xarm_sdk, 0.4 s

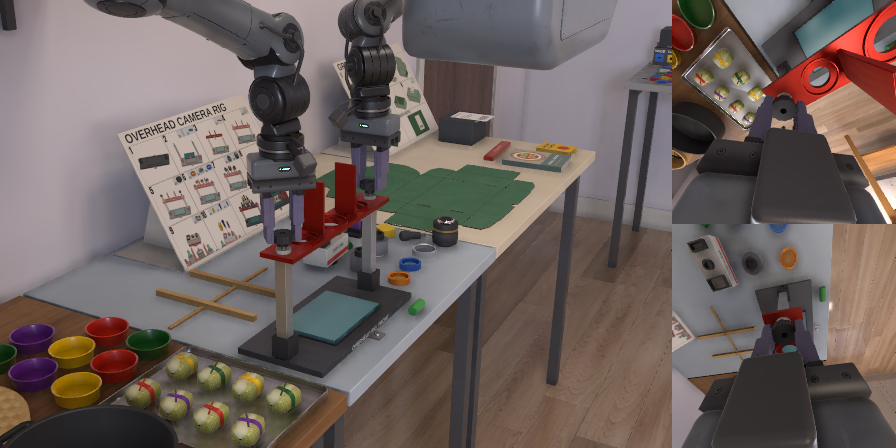R 342 -304 1002, 0 -1 -100, -100 -1 0, 31. L 340 -13 1002, 0 0 -100, -70 -71 0, 32. Base. Camera -333 1011 1480, 46 -81 -35, -87 -49 0
right.set_servo_cartesian([342.0, -304.0, 1001.9, 179.8, -0.5, -89.7])
right.set_gripper_position(284)
left.set_servo_cartesian([340.3, -13.3, 1002.1, 179.9, 0.1, -44.6])
left.set_gripper_position(287)
base.move(0.0, 0.0, 0.0)

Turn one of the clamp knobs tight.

right.set_servo_cartesian([341.9, -304.0, 1000.9, 180.3, -0.3, -118.6])
right.set_gripper_position(239)
left.set_servo_cartesian([340.3, -13.3, 1002.1, 179.9, 0.1, -72.3])
left.set_gripper_position(243)
